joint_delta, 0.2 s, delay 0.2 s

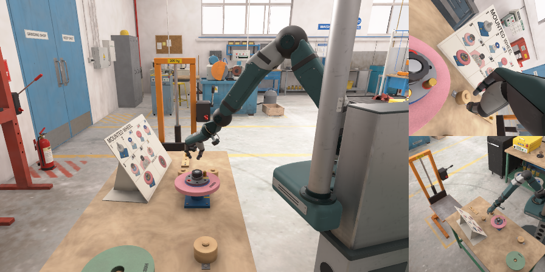R joints -44 28 117 -9 -23, 460 392 138, 28 -7 -96, 45 89 7, 10, tips 15 29 124, 15 65 126, 6 43 73. Torso joints 656. Base. Camera -561 610 572, 92 -24 -31, -25 -97 0

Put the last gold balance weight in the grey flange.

R595616324567695501t500500500i500499500m500500501
